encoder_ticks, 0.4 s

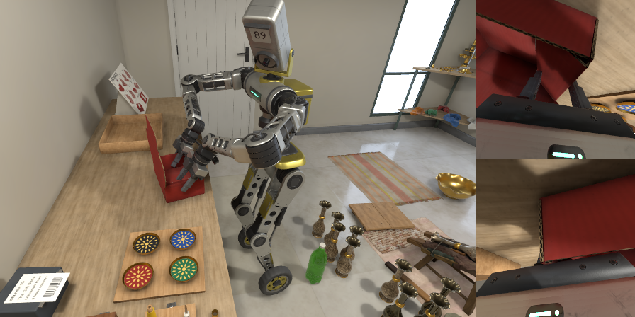R joints 81 27 -110 110 -143 70 -87, 470 -64 27, 56 4 -82, -10 99 -2, 9. L joints 89 48 -113 122 -142 61 -78, 461 150 66, 57 -10 -81, -10 98 -19, 52. Torso joints 445. Base. Camera 556 1011 706, -30 -80 -53, -94 33 3
2975,2356,794,3296,425,2840,1062,9,3057,2591,763,3438,436,2741,1163,52,445,0,0,2048

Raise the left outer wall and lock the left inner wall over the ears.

2964,2349,781,3291,386,2844,1077,7,3043,2492,717,3396,405,2882,1159,30,444,0,0,2048
